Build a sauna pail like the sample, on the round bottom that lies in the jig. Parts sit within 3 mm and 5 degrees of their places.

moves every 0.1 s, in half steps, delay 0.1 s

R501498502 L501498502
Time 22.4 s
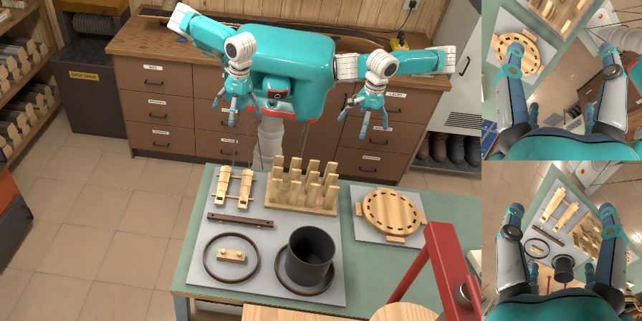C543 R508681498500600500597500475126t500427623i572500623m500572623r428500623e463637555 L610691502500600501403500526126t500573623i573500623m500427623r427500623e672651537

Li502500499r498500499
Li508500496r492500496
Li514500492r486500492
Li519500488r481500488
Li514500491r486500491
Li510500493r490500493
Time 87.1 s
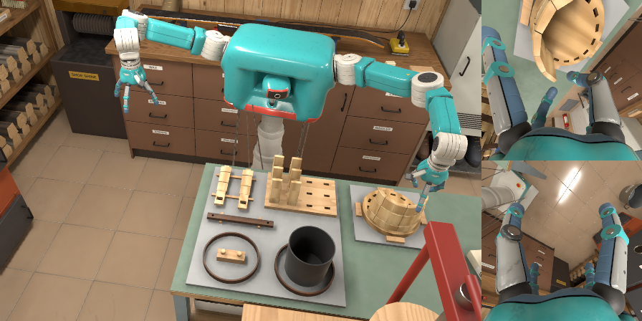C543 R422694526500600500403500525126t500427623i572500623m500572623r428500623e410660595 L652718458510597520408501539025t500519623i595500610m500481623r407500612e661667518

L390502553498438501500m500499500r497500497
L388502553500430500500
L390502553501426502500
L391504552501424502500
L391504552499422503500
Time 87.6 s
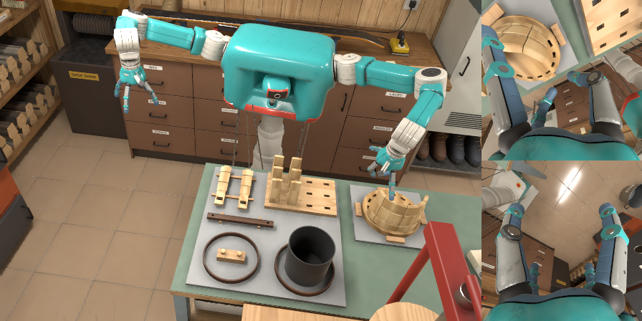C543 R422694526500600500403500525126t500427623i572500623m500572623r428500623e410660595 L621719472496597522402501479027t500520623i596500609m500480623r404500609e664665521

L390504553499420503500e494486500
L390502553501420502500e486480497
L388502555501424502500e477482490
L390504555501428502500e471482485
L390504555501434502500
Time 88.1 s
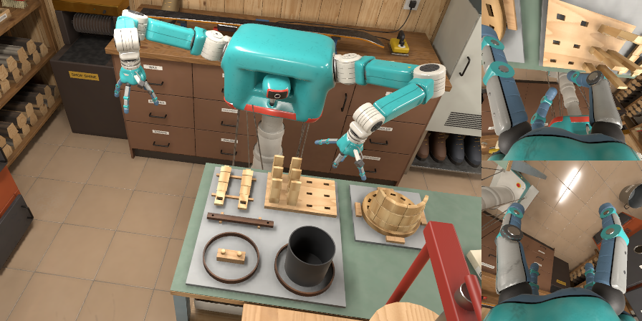C543 R422694526500600500403500525126t500427623i572500623m500572623r428500623e410660595 L590721487482598513440500420027t500520623i596500609m500480623r404500609e661661520

L390502553501440502500
L399504549501450502500
L413506542500462500500
L444514528500476500500
L473520514501488502500
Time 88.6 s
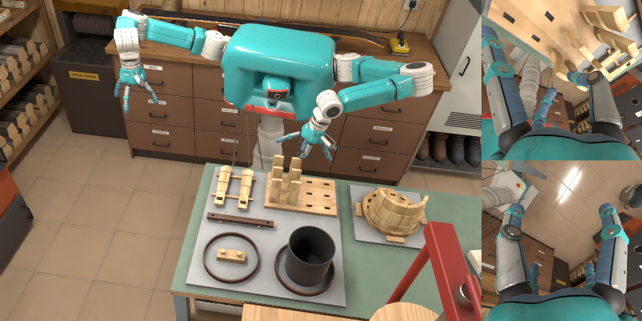C543 R422694526500600500403500525126t500427623i572500623m500572623r428500623e410660595 L564723499478598504482500402027t500520623i596500609m500480623r404500609e646656513

L492516507
L499506503500498500500
hold
hold
hold
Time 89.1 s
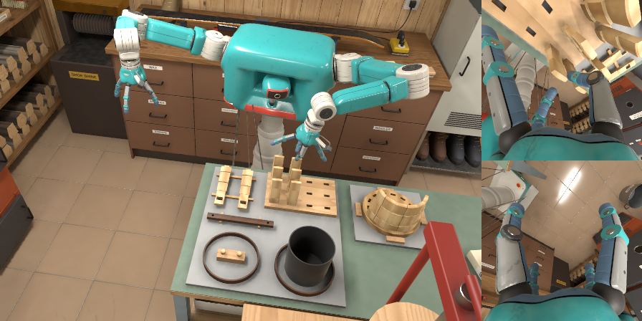C543 R422694526500600500403500525126t500427623i572500623m500572623r428500623e410660595 L562727500478597503486500401027t500520623i596500609m500480623r404500609e643656511

L503510501
L503522501t500497500m500504500e501504497
L503524501500498500500t500493497m500510496r501500501
L501518502t500497500m500503500r499500500
L501512502t500497501m500503501
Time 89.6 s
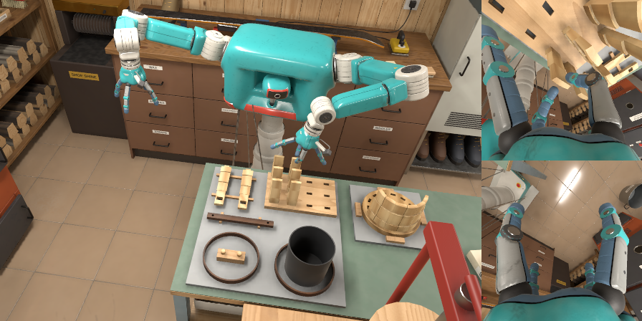C543 R422694526500600500403500525126t500427623i572500623m500572623r428500623e410660595 L562731500478597503487500401017t500516622i596500609m500485621r404500609e643657511

Lm500501502
Lt500496501m500504501
Lt500496500m500504500
Lt500490495i499500501m500515492r501500500
Lt500497500i500500499m500503500r499500499
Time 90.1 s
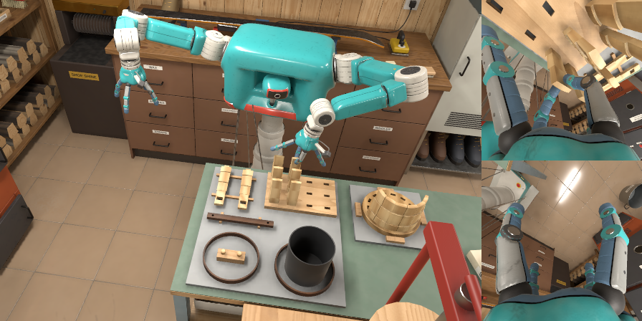C543 R422694526500600500403500526126t500427623i572500623m500572623r428500623e410660595 L562732500478597503487500401010t500512623i596500609m500488623r405500610e642658510

Lt500495498i499500500m500507497r499500499
Lt500490494i498500502m500514492r501500500
Lt500488492i496500503m500518488r503500503
L501494502t500487492i496500503m500519487r504500503
L501484502t500480486i496500503m500529478r503500502
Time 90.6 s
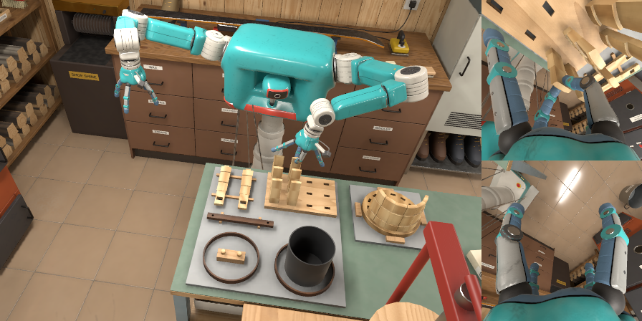C543 R422694526500600500403500526126t500427623i572500623m500572623r428500623e410660595 L562732500478597503487500401006t500510622i591500613m500490622r410500614e642658511

L503470501t500475481i494500504m500534470r503500502
L512458498500504500500r505500503
L529454493500510500500t500475481i495500504r506500504
L569466480500518500500i495500503r506500503
L606482470500526500500m500534470r505500503
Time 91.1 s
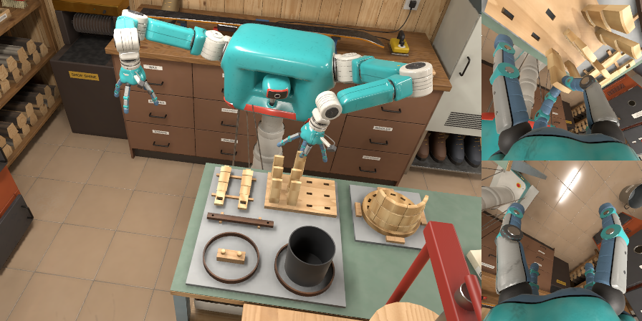C543 R422694526500600500403500525126t500427623i572500623m500572623r428500623e410660595 L567723498478597504482500402005t500509622i584500618m500491622r416500618e646656513

L624490466500534500500
L628492464499540498500i498500501r504500502e572514550
L626492465499544498500e558510546
L623492464499546498500
L625492463499548498500i498500501r502500501
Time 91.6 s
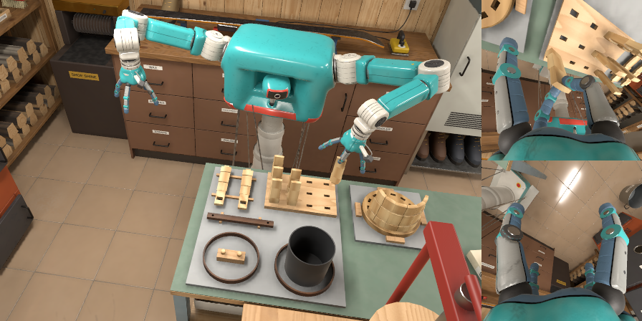C543 R422694526500600500403500525126t500427623i572500623m500572623r428500623e410660595 L600721489481597512449500414005t500509622i580500620m500491622r422500621e667660526

L626492465500548500500
L626492465500548500500
L626492465499548498500
L623492464499544498500
L623490464499540498500e503502501
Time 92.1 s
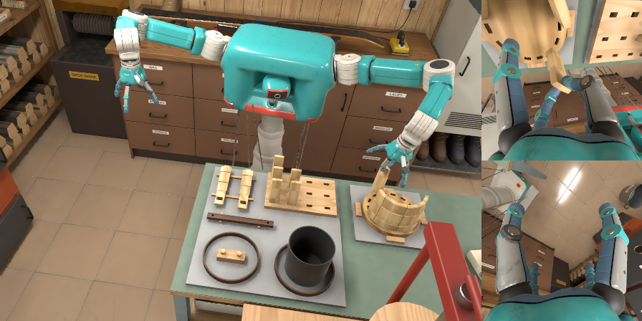C543 R422694526500600500403500525126t500427623i572500623m500572623r428500623e410660595 L635720478487597519417500444005t500509622i578500621m500491622r424500622e675664533

L620490467499534498500
L609494471499528498500
L576506480500520500500
L543514488500510500500
L518512495499504498500
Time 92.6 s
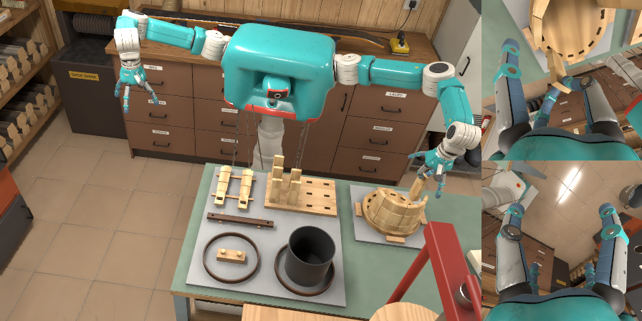C543 R422694526500600500403500526126t500427623i572500623m500572623r428500623e410660595 L661720470492597521406500466005t500509622i578500621m500491622r424500622e675666532

hold
hold
hold
hold
L501500502
L501504502
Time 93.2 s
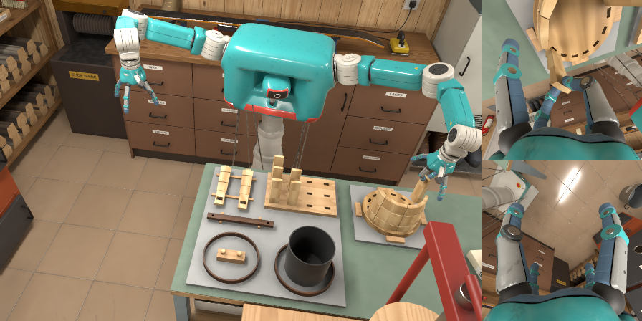C543 R422694526500600500403500526126t500427623i572500623m500572623r428500623e410660595 L663721470493597521406500467005t500509622i578500621m500491622r424500622e674666531

L500508504
L500508504
L500508504
L499508503
L501510502
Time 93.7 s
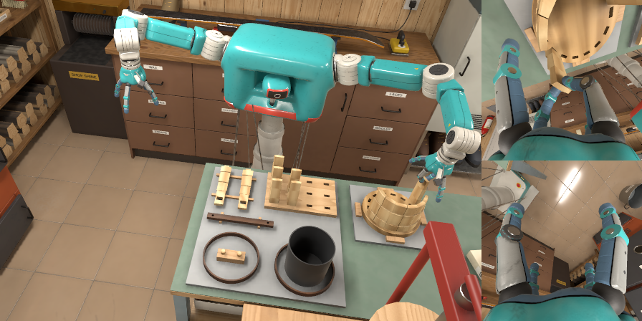C543 R422694526500600500403500525126t500427623i572500623m500572623r428500623e410660595 L663724471493597521406500467005t500509622i578500621m500491622r424500622e675667532

L501510502
L499508503
L499508503
L501508502
L501508502
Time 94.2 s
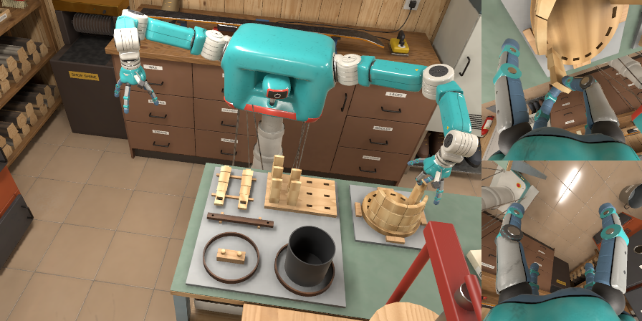C543 R422694526500600500403500525126t500427623i572500623m500572623r428500623e410660595 L662727471493597521406500467005t500509622i578500621m500491622r424500622e675668531

L501508502
L501510502
L500510500
L500508500
L501502502
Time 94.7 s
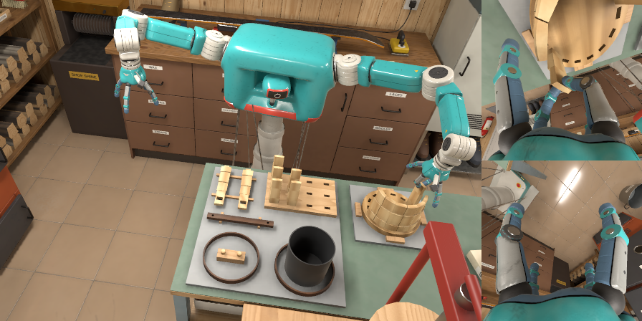C543 R422694526500600500403500525126t500427623i572500623m500572623r428500623e410660595 L662730471493597521406500467005t500509622i578500621m500491622r424500622e675669531

hold
hold
L500498500
hold
hold
hold
L501498502
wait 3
Lt500478484i499500500m500532473r501500500
Lt500489494m500516490
Lt500501500i501500500m500500501r499500500
Lt500502500i501500500m500498500r499500500
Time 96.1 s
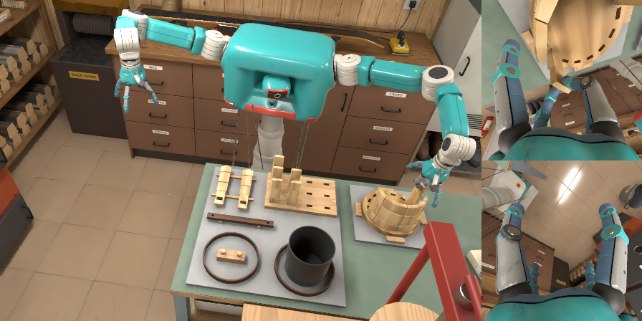C543 R422694526500600500403500525126t500427623i572500623m500572623r428500623e410660595 L662730470493597521406500467006t500510622i577500621m500490622r425500622e675669531

Lt500503500m500498500
Lm500498499
hold
Li501500499m500498500r499500499
Lt500502500i509500495m500498500r490500494
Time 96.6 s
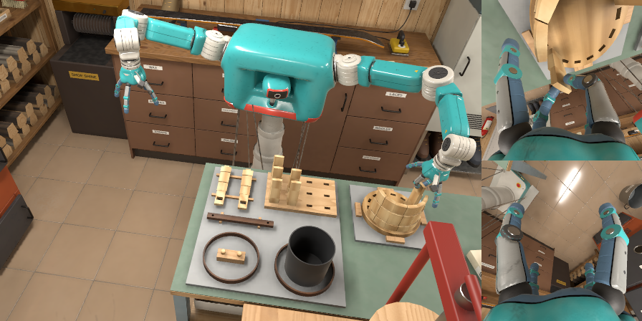C543 R422694526500600500403500525126t500427623i572500623m500572623r428500623e410660595 L662730470493597521406500467012t500513622i579500621m500487622r424500622e675669531

L501486502t500506501i513500491m500493501r488500493
L501470502t500506501i513500491r489500493
L491448504500496500500t500505500r489500492
L474430506500492500500i506500495r491500493
L438444511500482500500t500501500
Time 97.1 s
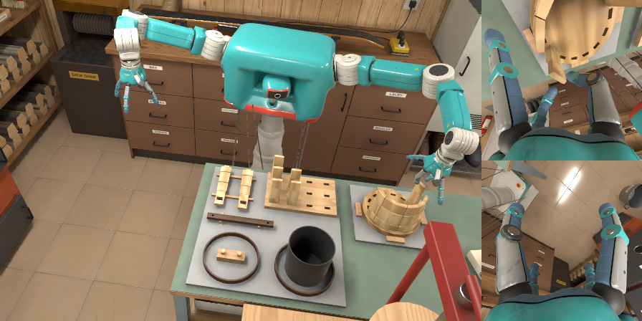C543 R422694526500600500403500525126t500427623i572500623m500572623r428500623e410660595 L661723471492597521406500465025t500520623i592500612m500481623r409500613e675667532

L398478518500472500500i503500497
L375500520500466500500i503500497
L370506519501462502500i503500497r499500499
L370504519499456503500i502500498e480488482
L370504519498454501500
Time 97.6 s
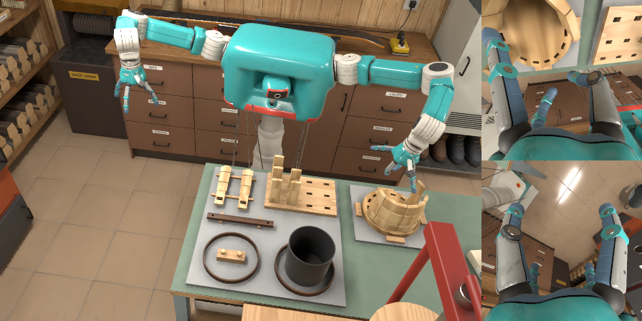C543 R422694526500600500403500526126t500427623i572500623m500572623r428500623e410660595 L631719475487597518420500440027t500520623i593500611m500480623r404500609e673665530

L371504521501452502500
L370506519501450502500i502500498
L372504519501452502500
L371504521501454502500i502500498e446486460
L371504521498456501500i502500498e435482458
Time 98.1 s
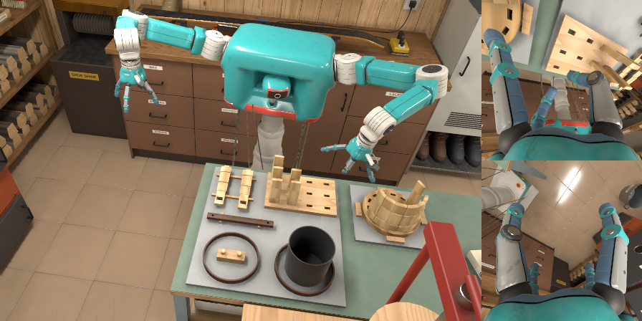C543 R422694526500600500403500525126t500427623i572500623m500572623r428500623e410660595 L596721480480597511454500411027t500520623i591500613m500480623r404500608e664662522

L371504521498460501500e426486458
L379504520501466502500e420490460
L391504518501472502500e421490466
L423510512500482500500i504500497
L460522507500492500500
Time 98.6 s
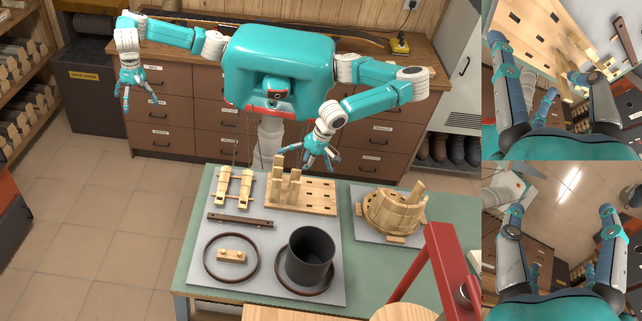C543 R422694526500600500403500526126t500427623i572500623m500572623r428500623e410660595 L563723485478598504484500401027t500520623i590500614m500480623r404500608e644658511

L486520503501496502500
Li503500497
L501500504i503500497
Li503500497
L501498502
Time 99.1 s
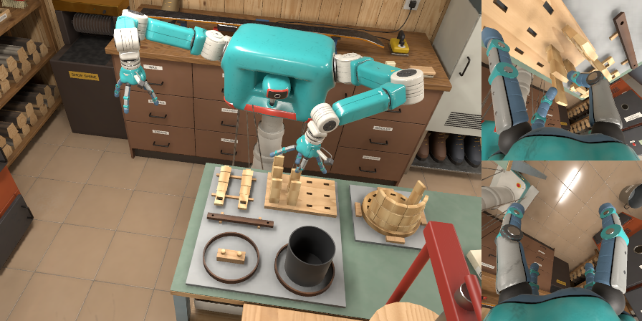C543 R422694526500600500403500525126t500427623i572500623m500572623r428500623e410660595 L560727486478597503487500401027t500520623i593500612m500480623r404500608e639660509

hold
hold
L501508502
L501520502t500497500m500503500
L500524500t500494497i502500498m500509496r501500501
L500518500t500497500i503500497m500503500r499500500
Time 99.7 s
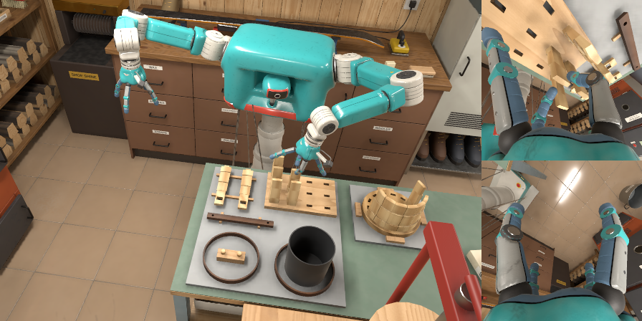C543 R422694526500600500403500525126t500427623i572500623m500572623r428500623e410660595 L560730486478597504486501401024t500518623i593500611m500481623r404500608e639661508

L501510502t500496501m500504501
hold
Lt500496500m500504500
Lt500496498m500506497
Lt500487493i502500499m500519489r501500501
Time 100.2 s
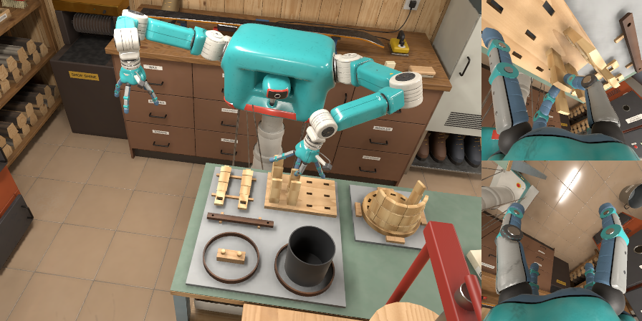C543 R422694526500600500403500525126t500427623i572500623m500572623r428500623e410660595 L560732485478597504486501401012t500513623i593500612m500487623r405500609e639662508

Lt500497499i503500497m500505498r499500499
Lt500489494i501500499m500515491r501500501
Lt500481487i497500502m500526480r503500503
Lt500478484i495500504m500530476r506500505
L501494502t500478483i495500504m500531474r507500505
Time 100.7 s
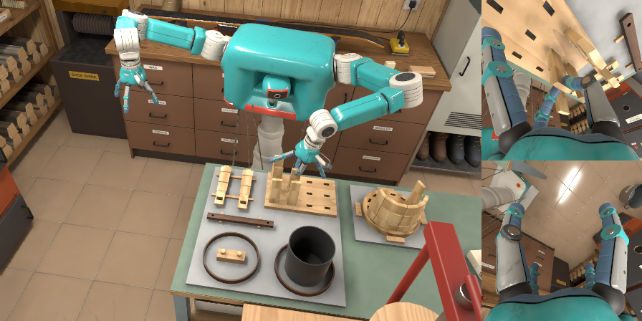C543 R422694526500600500403500525126t500427623i572500623m500572623r428500623e410660595 L560732485478597504486500401006t500510622i592500612m500491621r407500611e639662508

L501484502t500477483i495500504m500532473r506500504
L503470501i494500504m500532472r505500503
L511458502498502501500t500477483i494500504r506500504
L529452502497506499500i494500504r506500503
L569464502499512498500i494500503r506500503
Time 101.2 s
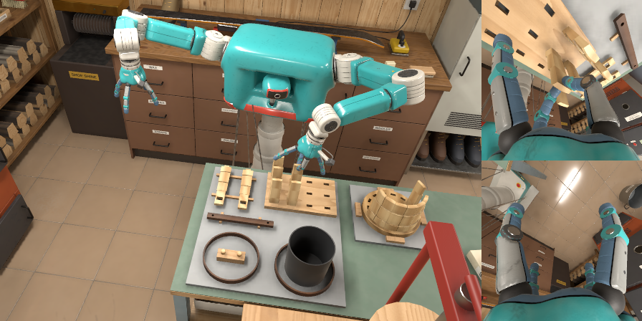C543 R422694526500600500403500525126t500427623i572500623m500572623r428500623e410660595 L562726485477597503485500401005t500509621i584500617m500491621r416500618e640660509

L608482502500518500500
L627492501500524500500r505500502
L631490501502526499500i496500502e588504556
L629490502501528497500
L629490502499530498500
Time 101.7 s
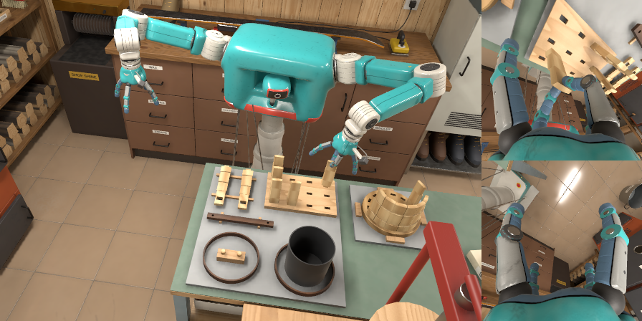C543 R422694526500600500403500525126t500427623i572500623m500572623r428500623e410660595 L592721485479597508466500406005t500509621i578500621m500491621r424500621e661660521

L629492502500532500500
L629490502500532500500
L629490502499530498500
L629490500499528498500
L627490501501526497500
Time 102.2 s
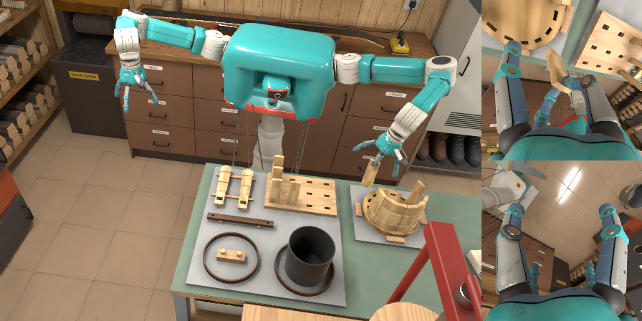C543 R422694526500600500403500526126t500427623i572500623m500572623r428500623e410660595 L627720486482597513441499419005t500509621i576500622m500491621r424500621e678662537

L621492499501522497500
L601498489499516498500
L576506480500510500500
L553510476500506500500
L535510474
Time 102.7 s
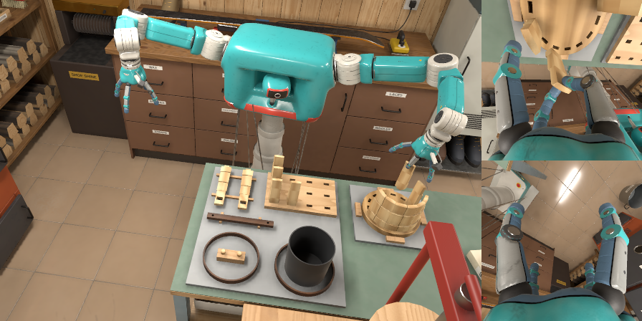C543 R422694526500600500403500526126t500427623i572500623m500572623r428500623e410660595 L655720482484597516430500429005t500509621i576500622m500491621r424500621e682664545

L518506485
L505500496
L500498500
hold
hold
hold
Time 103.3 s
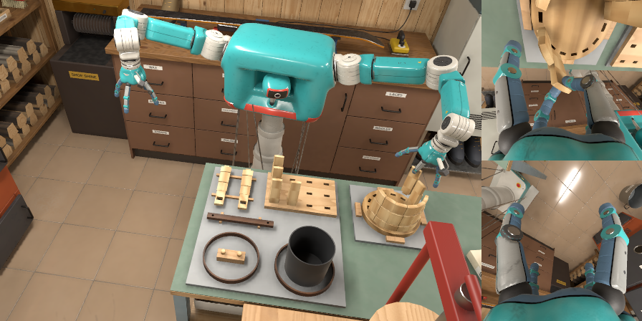C543 R422694526500600500403500526126t500427623i572500623m500572623r428500623e410660595 L658721479484597516429500430005t500509621i576500622m500491621r424500621e681665542

L501498502
L500504500
L499508498
L501510497
L502508499
L500508500e497496497
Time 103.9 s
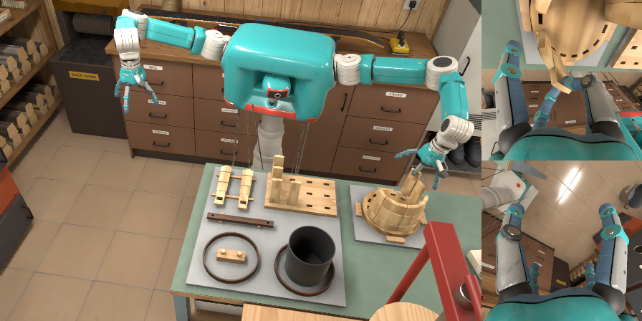C543 R422694526500600500403500525126t500427623i572500623m500572623r428500623e410660595 L658723479484598516429500430005t500509621i576500622m500491621r424500621e681665542

L500508500
L499506498
L500508500
L501510502
L501510502
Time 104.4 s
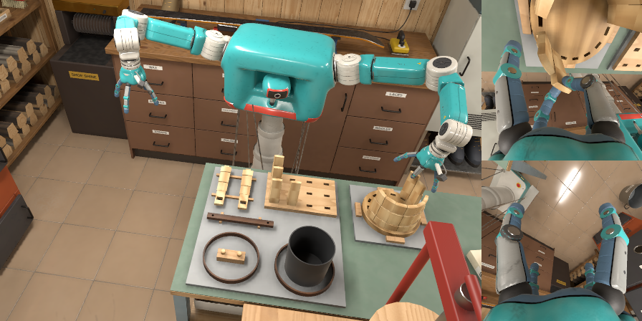C543 R422694526500600500403500525126t500427623i572500623m500572623r428500623e410660595 L658726478484598516429500430005t500509621i576500622m500491621r424500621e681665541

L501508502
L501508502
L501508502
L501508502
L500508500
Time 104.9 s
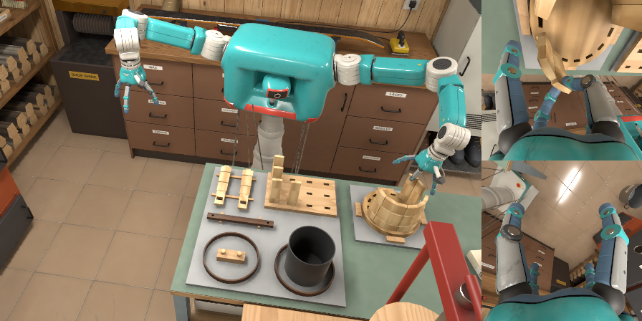C543 R422694526500600500403500525126t500427623i572500623m500572623r428500623e410660595 L658729478484597516429500429005t500509621i576500622m500491621r424500621e681666541

L500506500
L501502502
hold
hold
L500498500
hold
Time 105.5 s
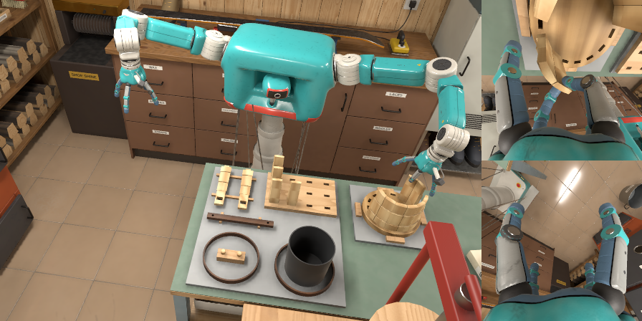C543 R422694526500600500403500525126t500427623i572500623m500572623r428500623e410660595 L658731478484598515429500429005t500509621i576500622m500491621r424500621e681666540

hold
L501498502
Lt500480485m500529477
Lt500491495m500514492
Lt500501500m500499500
Lt500502500m500498500
Lt500502500m500498500
hold
Lt500502500i501500499m500498500r499500499
L501486502t500506500i509500495m500494500r491500496
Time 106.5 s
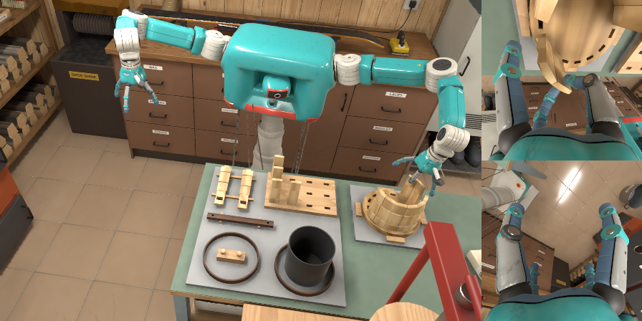C543 R422694526500600500403500525126t500427623i572500623m500572623r428500623e410660595 L658731478484598516429500430011t500513622i576500622m500488622r424500621e681666540

L499468503t500506501i512500493m500493501r488500494
L490446502500498500500t500505501i511500493r486500491
L475428501500494500500i510500493m500496501r489500492
L437446496500488500500i508500494r491500493
L396482492500484500500r495500496
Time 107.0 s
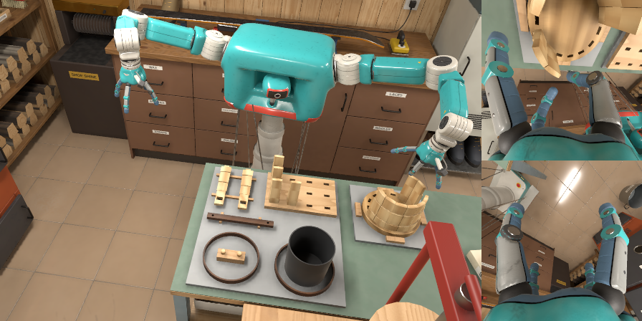C543 R422694526500600500403500526126t500427623i572500623m500572623r428500623e410660595 L654719478484598515431500427025t500519623i590500613m500481623r409500612e680664541

L375502492500480500500t500501500i504500497r497500497
L372504491500476500500i503500498e467492457
L373504493501474502500r498500499e461492453
L371504493499474503500i501500499r499500500e456494451
L373506493498472501500e448496449
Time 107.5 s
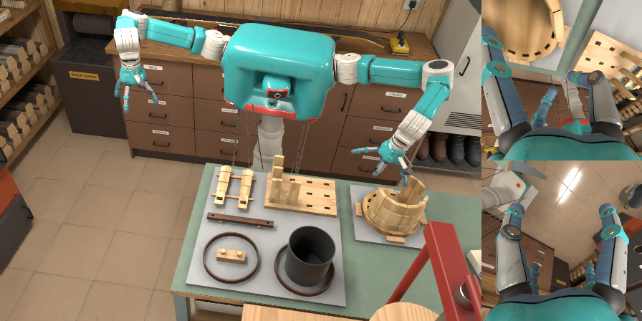C543 R422694526500600500403500525126t500427623i572500623m500572623r428500623e410660595 L620719475481597512448500415027t500520623i596500609m500480623r403500608e673663530

L373506493500470500500e441496447
L373504493501472502500e435496448
L373502493499472503500e427494449
L373504493501474502500e419496451
L374504495501476502500
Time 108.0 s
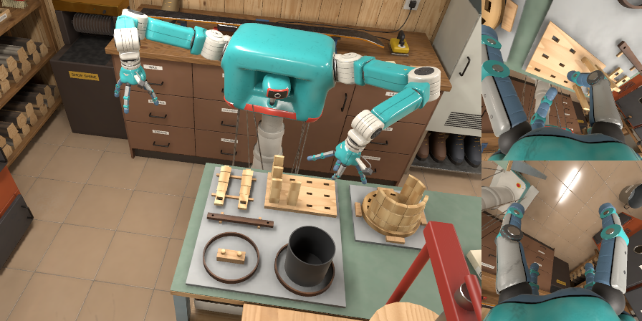C543 R422694526500600500403500525126t500427623i572500623m500572623r428500623e410660595 L585721473479598506472500404027t500520623i596500609m500480623r404500609e655661516

L384504493498480501500
L397504494498486501500
L428512497501492502500
L466522500500496500500
L490518502
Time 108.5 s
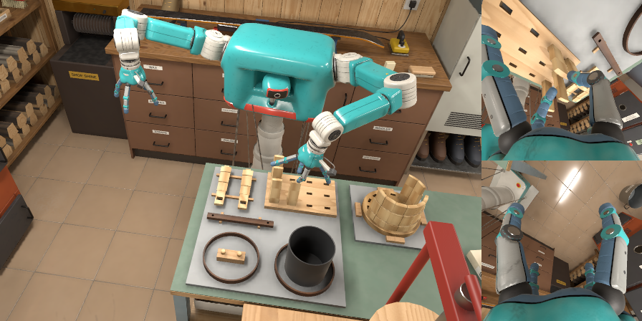C543 R422694526500600500403500526126t500427623i572500623m500572623r428500623e410660595 L559724471478597504485501401027t500520623i596500609m500480623r404500609e634662506

L499506503
L501500502
hold
hold
hold
L501508502
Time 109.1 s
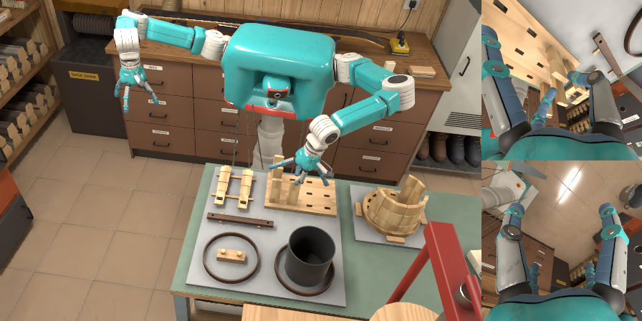C543 R422694526500600500403500526126t500427623i572500623m500572623r428500623e410660595 L558727471478598503485500401027t500520623i596500609m500480623r404500609e632663505

L501520502501498502500t500497500m500503500
L501524502t500494498i499500501m500509497
L501520502t500498500i501500500m500502500
L501510502t500497501m500503501
hold
